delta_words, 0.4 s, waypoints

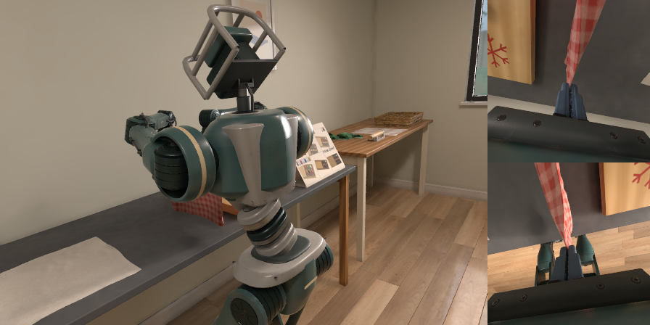R -125 322 1093, 0 100 -1, 68 0 73, 2. L -355 324 1305, -13 98 12, -68 0 -73, 2. Base. Camera 1336, -2 25 97, 100 8 0

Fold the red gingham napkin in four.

R right 0 tipaway 0 close 2 L right 0 open 1 B500500500
